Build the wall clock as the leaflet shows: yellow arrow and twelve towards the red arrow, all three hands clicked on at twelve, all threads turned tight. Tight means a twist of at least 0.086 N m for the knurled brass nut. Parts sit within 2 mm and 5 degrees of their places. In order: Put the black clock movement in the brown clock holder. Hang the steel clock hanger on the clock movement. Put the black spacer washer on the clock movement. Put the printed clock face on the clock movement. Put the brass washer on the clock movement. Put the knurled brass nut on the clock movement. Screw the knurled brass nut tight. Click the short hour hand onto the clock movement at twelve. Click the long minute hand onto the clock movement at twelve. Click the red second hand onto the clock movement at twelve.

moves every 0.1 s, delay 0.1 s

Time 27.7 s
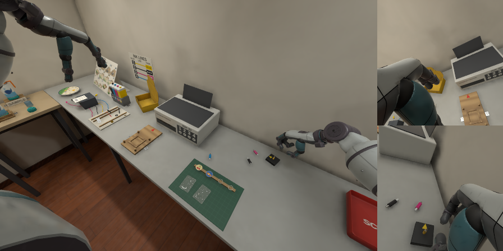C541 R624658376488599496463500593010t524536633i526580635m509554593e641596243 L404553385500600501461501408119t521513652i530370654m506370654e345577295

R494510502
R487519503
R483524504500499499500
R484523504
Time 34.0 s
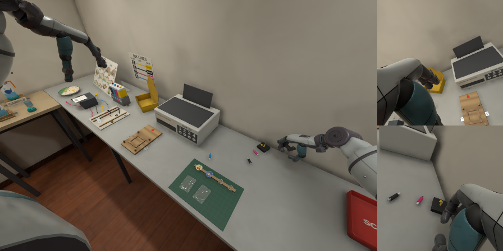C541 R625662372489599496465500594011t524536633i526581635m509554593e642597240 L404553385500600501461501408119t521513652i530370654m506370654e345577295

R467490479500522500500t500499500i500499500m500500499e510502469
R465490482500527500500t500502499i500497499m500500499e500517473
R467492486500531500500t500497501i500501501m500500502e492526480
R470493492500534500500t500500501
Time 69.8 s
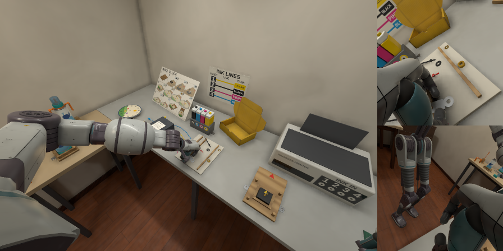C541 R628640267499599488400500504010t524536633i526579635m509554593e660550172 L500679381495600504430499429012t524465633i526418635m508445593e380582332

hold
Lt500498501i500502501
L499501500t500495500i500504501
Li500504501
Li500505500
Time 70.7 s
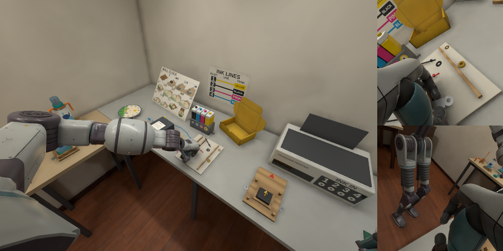C541 R628640266499599488400500504010t524536633i526579635m509554593e660550172 L500679381495600504430499429007t525462633i527424636m508445593e380582332

Lt500496499i500503499
L500501500m500500496
Lm500500496
Lm500500496
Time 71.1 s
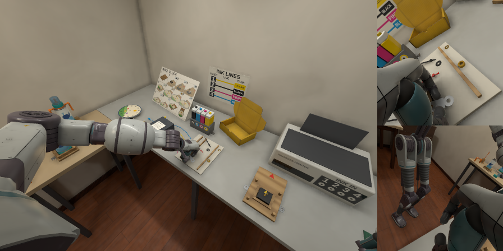C541 R628640266499599488400500504010t524536633i526579635m509554593e660550172 L499679381495600504430499429005t524461633i527424635m509446588e380582332

Lm500500496
Lm500500496
hold
Lm500499498
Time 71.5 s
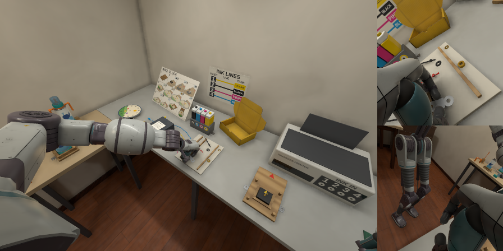C541 R628640267499599488400500504010t524536633i526579635m509554593e660550172 L500679381495600504430499429006t524461633i527424635m509446583e380582332

hold
hold
hold
L500497500
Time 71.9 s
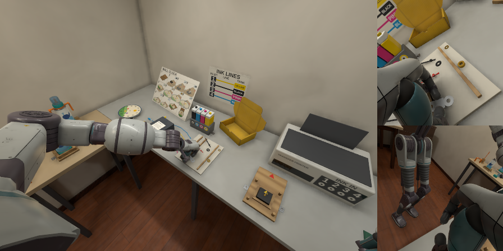C541 R628640267499599488400500504010t524536633i526579635m509554593e660550172 L500679381495600504430499429006t524461633i527424635m509445581e380582332

L500492500
L501487500
L503484499500501499500t501498499i501503499
L510481495500505499500
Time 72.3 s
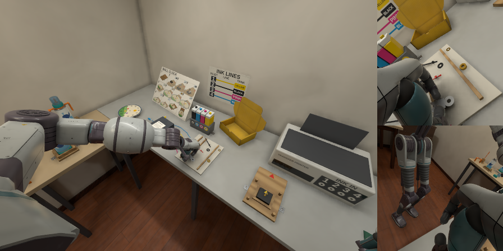C541 R628640266499599488400500504010t524536633i526579635m509554593e660550172 L500675381495600504430499429004t524460633i527426635m509445581e380581332

L518480491499509499500
L529480485498513499500e513489513
L538482480497517499500
L548483475497520499500
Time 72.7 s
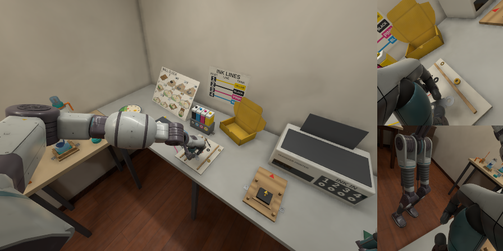C541 R628640266499599488400500504010t524536633i526579635m509554593e660550172 L509667376497600503420500439004t525460632i527426635m509445581e381577334

L553484473497522499500
L556488470497522499500e542493523
L557490470497523499500
L558493470496523499500
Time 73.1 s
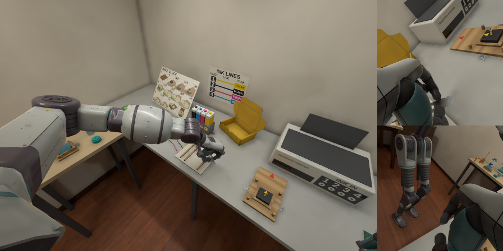C541 R628640266499599488400500504010t524536633i526579635m509554593e660550172 L530662365499600501406499466004t525460632i527426635m509445581e395575342

L558496470496523500500
L558497470496522500500e558499518
L558497470497522500500e561500515
L558498470497523500500e563504510
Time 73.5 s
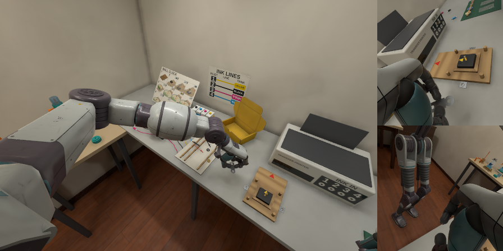C541 R628640266499599488400500503010t524536633i526579635m509554593e660550172 L557660351498600496400498502004t525460632i527426635m509445581e423573352

L558500469497523500500e565510505
L557501470497523501500e566513500
L554504471497522501500e566516496
L546504476497520500500e558514493
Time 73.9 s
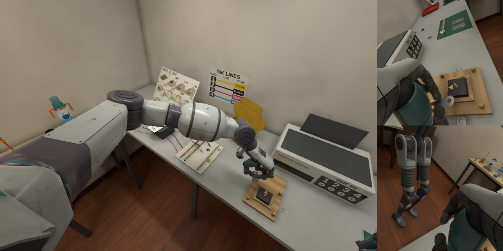C541 R628640266499599488400500503010t524536633i526579635m509554593e660550172 L577660340495600494405497531004t525460632i527426635m509445581e444577353

L535505482498516500500
L520502490499509500500
hold
hold
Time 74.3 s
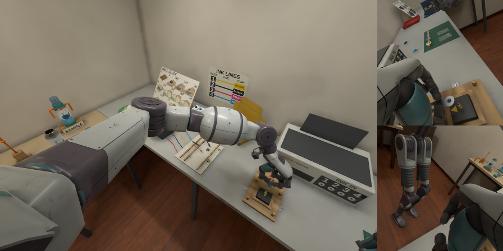C541 R628640266499599488400500504010t524536633i526579635m509554593e660550172 L589662333493599492412497548004t525460632i527426635m509445581e462581351

hold
hold
hold
L501501500
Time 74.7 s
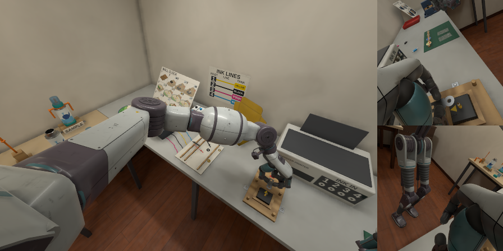C541 R628640266499599488400500504010t524536633i526579635m509554593e660550172 L589662333493599492412498548004t525460632i527426635m509445581e463582351

L500501501
hold
hold
hold
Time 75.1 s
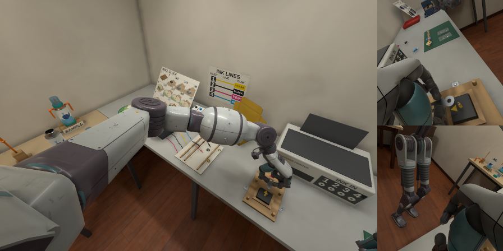C541 R628640266499599488400500504010t524536633i526579635m509554593e660550172 L589662334493599492412498548004t525460632i527426635m509445581e463582351

hold
L499504497500501498500
L498508493501502496500
R500500500 L497511492501503495500
L498509493501503495500
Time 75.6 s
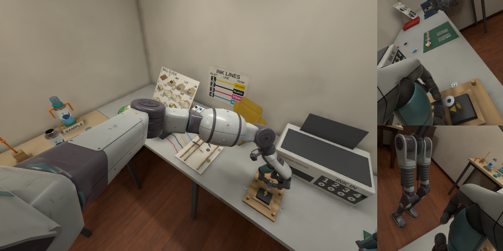C541 R628640266499599488400499504010t524536633i526579635m509554593e660550172 L589664332496600493413500549004t525460632i527426635m509445581e461585350

L499509495
L499508497
L500505500
L500505501
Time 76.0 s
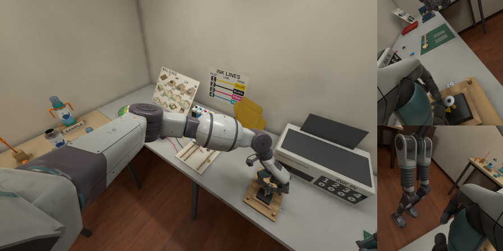C541 R628640266499599488400500504010t524536633i526579635m509554593e660550172 L589667330500600494414503551004t525460632i527426635m509445581e460587349

L500505500
L500506500
L500507500
L500508500
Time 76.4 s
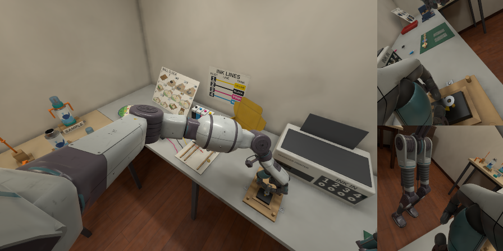C541 R628640266499599488400500504010t524536633i526579635m509554593e660550172 L589670331500600494414503551004t525460632i527426635m509445581e460589349

L500507500
L500507500e501501499
L500507500e501501499
L500507500e501502499
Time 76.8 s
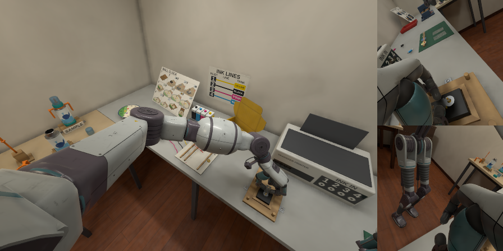C541 R628640266499599488400500504010t524536633i526579635m509554593e660550172 L589673331500600494414503551004t525460632i527426635m509445581e460590348

L500506500e501504499
L500504500e500503499
L500503500e500501499
Le500501500
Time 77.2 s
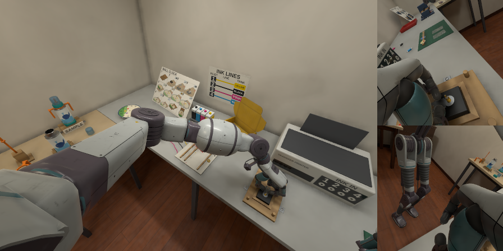C541 R628640266499599488400500504010t524536633i526579635m509554593e660550172 L589674331500600494414503551004t525460632i527426635m509445581e460591348

hold
hold
Lt501498500i500502500
Lt500499500i500501500
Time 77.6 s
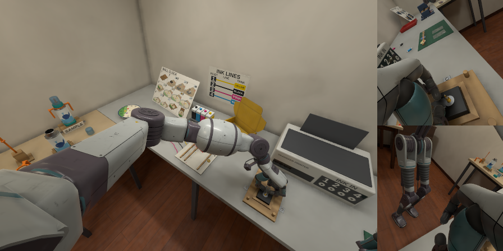C541 R628640266499599488400500504010t524536633i526579635m509554593e660550172 L589674331500600494414503551004t525460632i527426634m509445581e461591348

Lt500501500i500499500
hold
Lt500502500i500498500
hold
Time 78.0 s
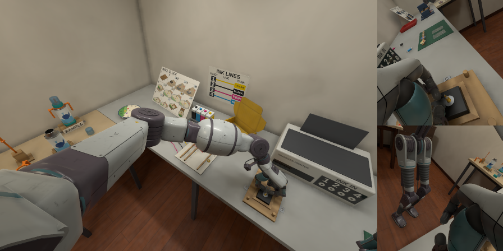C541 R628640266499599488400500504010t524536633i526579635m509554593e660550172 L589674331500600494414503551005t525461631i528426634m509445581e461591348

Lt500505501i499496501
Lt500506501i499494501
Lt500506501i499494501
Lt500505501i499495501
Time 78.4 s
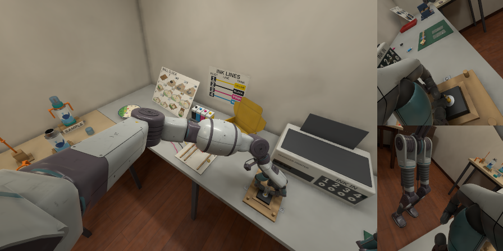C541 R628640266499599488400500504010t524536633i526579635m509554593e660550172 L589674331500600494414503551011t525465631i527422634m509445581e461591348

Lt500501500i499496501
L500501499t500498500i500496502
Lt500497500
Lt500498500i500499501m500500501
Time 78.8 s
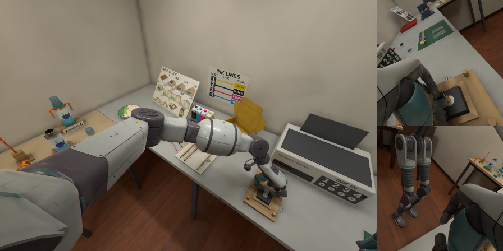C541 R628640266499599488400500504010t524536633i526579635m509554593e660550172 L589675330500600494414503551014t525466632i527418635m509445581e460591348

L500500500t499500501m500501512
Lt499498500i499502499m500501511
L500499500t500496499i500505498m500500504
L500496500t500495499i500506498m500500496
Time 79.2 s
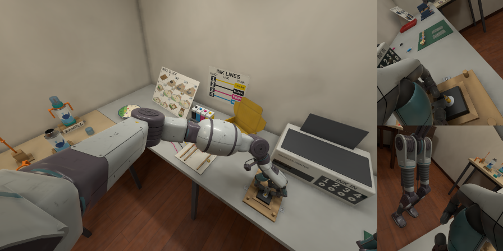C541 R628640266499599488400500504010t524536633i526579635m509554593e660550172 L589674330500600494414503551011t524464632i526420634m509446591e460591348

L500492500t500501501i500498501m500500502
L500487500
L500483500
L500482500
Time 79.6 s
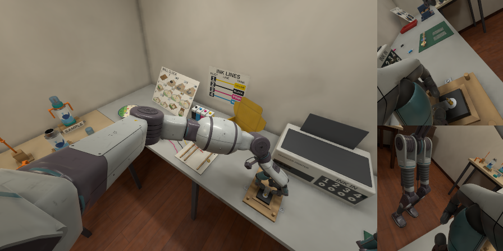C541 R628640266499599488400500504010t524536633i526579635m509554593e660550172 L588671330500600494414503551012t524465633i526418635m509446592e460589348

L500485500e499490503
L500491501e500493502
Le500497501
L500501500499500500500
